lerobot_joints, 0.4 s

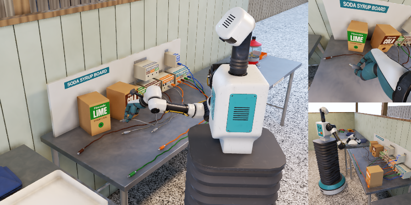R joints -7 36 119 5 -75 89, 443 -403 180, 41 23 -88, 47 -88 -1, 3, tips 17 35 124, 16 60 125, 7 45 62, -10 43 56, -22 42 51. Torso joints 432. Base. Camera 266 1163 1053, 2 -90 -44, -100 -3 1
{"j1.pos": -7.0, "j2.pos": 35.7, "j3.pos": 118.9, "j4.pos": 4.9, "j5.pos": -75.0, "j6.pos": 88.6, "grip.pos": 3, "thumb_x.pos": 16.8, "thumb_y.pos": 34.6, "thumb_z.pos": 124.0, "index_x.pos": 15.6, "index_y.pos": 59.8, "index_z.pos": 125.0, "middle_x.pos": 6.8, "middle_y.pos": 45.0, "middle_z.pos": 61.9, "ring_x.pos": -10.1, "ring_y.pos": 43.4, "ring_z.pos": 55.7, "little_x.pos": -21.9, "little_y.pos": 41.8, "little_z.pos": 50.9, "t1.pos": 432.5, "forward.pos": 0.0, "left.pos": 0.0, "turn_left.pos": 0.0}

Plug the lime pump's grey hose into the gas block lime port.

{"j1.pos": -6.9, "j2.pos": 35.9, "j3.pos": 118.6, "j4.pos": 5.0, "j5.pos": -74.8, "j6.pos": 88.5, "grip.pos": 0, "thumb_x.pos": 18.7, "thumb_y.pos": 46.9, "thumb_z.pos": 119.9, "index_x.pos": 17.4, "index_y.pos": 47.9, "index_z.pos": 120.9, "middle_x.pos": 6.8, "middle_y.pos": 45.0, "middle_z.pos": 61.8, "ring_x.pos": -10.2, "ring_y.pos": 43.7, "ring_z.pos": 55.5, "little_x.pos": -21.3, "little_y.pos": 41.0, "little_z.pos": 51.5, "t1.pos": 432.5, "forward.pos": -0.1, "left.pos": -0.2, "turn_left.pos": 0.0}
